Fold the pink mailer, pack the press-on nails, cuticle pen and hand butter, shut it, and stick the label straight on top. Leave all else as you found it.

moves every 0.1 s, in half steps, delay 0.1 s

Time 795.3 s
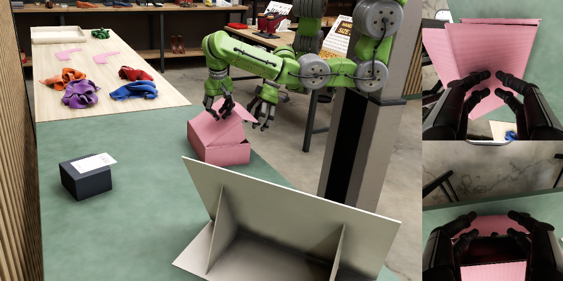C526 R549639571472595485530494405053t519465647i518535646m482535646r482465646e602619636 L514625554507597523405514472008t518512647i518488646m482488646r482512647e585581539

R507472494507500470500 Li500496502
R507474494507500470500
R505474497509500469500
R506472499508500473500
R504480499505500485500
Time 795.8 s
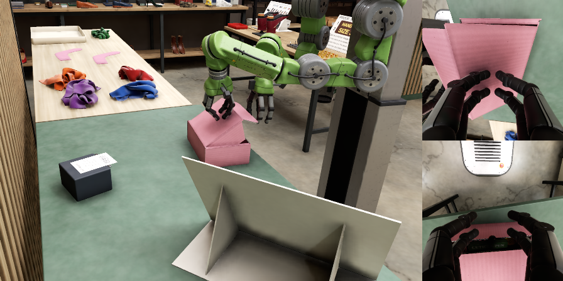C526 R551633570497600492528493404053t519465647i518535646m482535646r482465646e597606629 L514625554507597523405514472008t518512647i518488647m482488646r482512647e585581539

R502490500
R502496500
hold
hold
R494498499500498500500 L506500499500498500500
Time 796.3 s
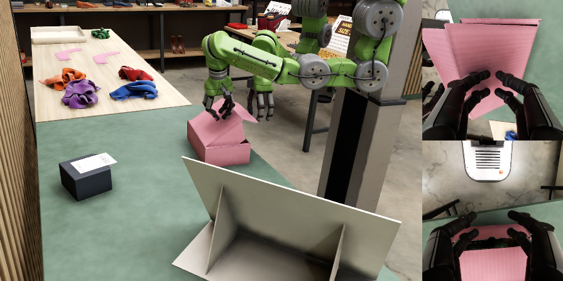C526 R552631570502600494528493404053t519465647i518535646m482535646r482465646e596600628 L514625554507597523405514472008t518512647i518488647m482488646r482512647e585581539

R485498499500496500500 L508500498500496500500
R481504496e492494492 Li500496501
R480512494e491496490 L504500501
R480522492e492504492
R478530493e490508494 Li500497501
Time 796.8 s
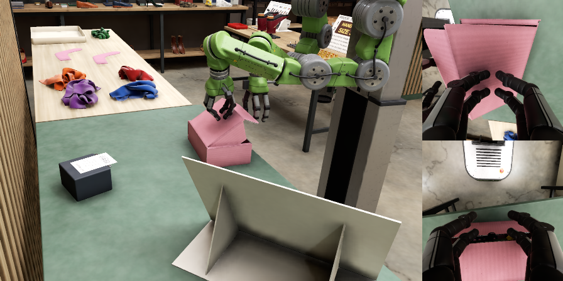C526 R547633569502600494530494405053t519465647i518535646m482535646r482465646e594598627 L515625554507597523405514470008t518512647i518488647m482488646r482512647e586581539

R469530491e485506489
R460528489e480504484
R454516486e473502480 Li500495502
R454504486e470498478 L502504500i500494502
Re482500486 L500514498e500502500
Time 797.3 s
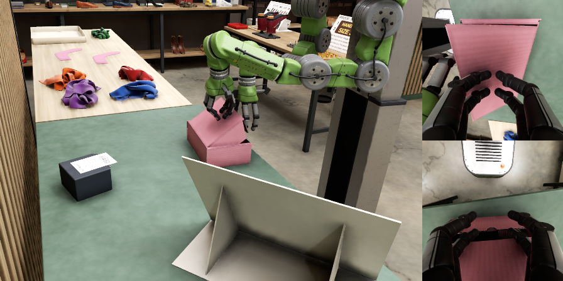C526 R536640566502600494530494405053t519465647i518535646m482535647r482465647e588599621 L515625554507597523405514470006t518512647i518489646m482488646r482512647e586582539

R498496499e495500497 L498526499i500494502e498514499
R509498502e505504505 L496530499e498514499
R511498504498500500500 L496530499
R513498505 L493532497499500502500i500495502
R513500505 L493530497497500503500
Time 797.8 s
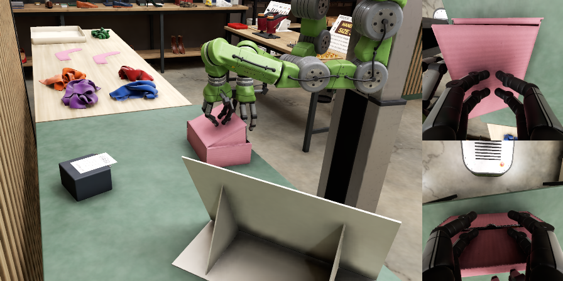C526 R537640566502600493530493405053t519465647i518535646m482535647r482465647e588600621 L513631554507597523406514470009t518512647i518487646m482488646r482512647e585583539

R509500504 L496520499i500497502
Li500499502
Li500501501
Li500502500
Li500503500
R504498501 L502504501498500500500i500503500
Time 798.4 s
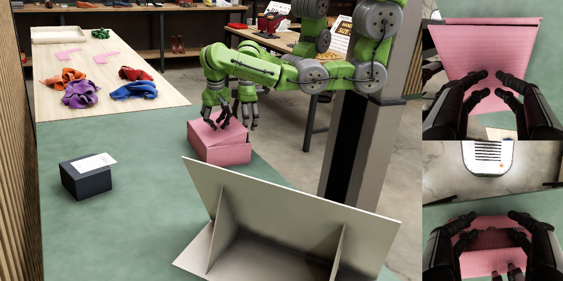C526 R538640567502600493530493405053t519465647i518535646m482535647r482465647e589600623 L512634553507597522405513470011t518512647i518485648m482488646r482512647e584585539

R515490513500498502500 L505514503490500502500i500503499
R526484531500494502500 L507524504483502506500i500503499
R519486549499486504500 L507526504481502506500
R504494561499482506500 L505522505483502506500
R492498565499480506500 L502520501486502503500
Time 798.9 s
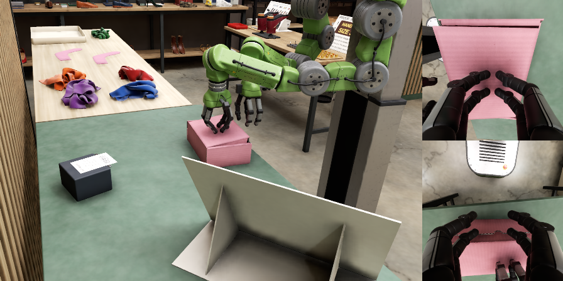C526 R541637576499600492538493408053t519465647i518535646m482535647r482465647e596599630 L513639554503600509405506470007t518512647i518488647m482488646r482512647e587588542

R490498564499478506500 L502520500490500502500
R490498564499478506500 L502518500
R493496559501482506500 L504514499
R498496537501490504500 L504510499
hold
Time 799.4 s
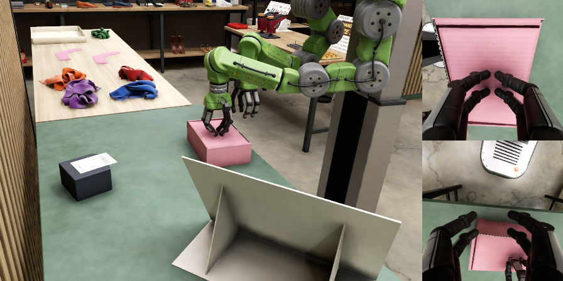C526 R539637591496599491553494416053t519465647i518535646m482535647r482465647e604598636 L513641554502600504405503470005t518510646i518489647m482488646r482512647e588589543

Lt501503502
R500500498 Li500499500
L504508499
L506500499t500504502
L506488499t500505502
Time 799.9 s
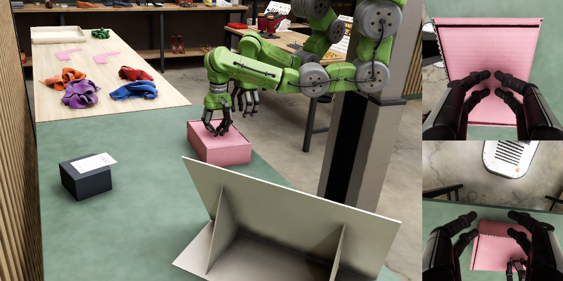C526 R538637591496599491553495416053t519465647i518535646m482535647r482465647e603598636 L513641554502600504405503470007t519511646i518488647m482488646r482512647e588589543

L504468499t500504502
L502452500t500501500
L502464500t500498499
hold
hold
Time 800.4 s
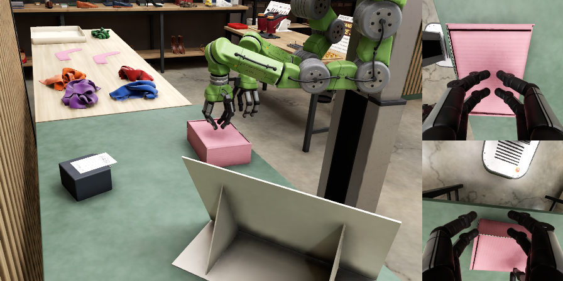C526 R539637591496599491553495416053t519465647i518535646m482535647r482465647e604598636 L513634553502600504405503470009t519513647i518488647m482488646r482512647e587586543

hold
hold
B500500499
B501504490
B505510473
B509516456
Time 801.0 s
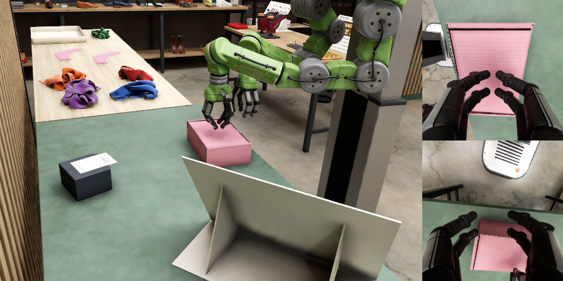C526 R539637593495599491552495415053t519465647i518535646m482535647r482465647e605598635 L512634555503600504404504472008t519512647i518488647m482488646r482512647e585586542

B512520444
B513522439
B513521440
R502500501 L502498501 B511518449
B508513464
